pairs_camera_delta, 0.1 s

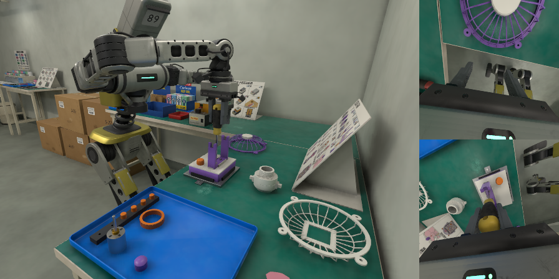R 26 -66 703, -3 94 33, -80 -22 56, 33. L 74 -83 1095, -3 94 33, -51 27 -82, 70. Base. Camera 375, 3 -94 -33

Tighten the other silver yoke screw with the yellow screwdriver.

R: position x=+0 y=-3 z=-1 rotation rx=+0.7 ry=-20.3 rz=-7.0 grip=-33 | L: position x=+0 y=-1 z=+0 | base forward=+0 left=+0 turn_left=+0.0
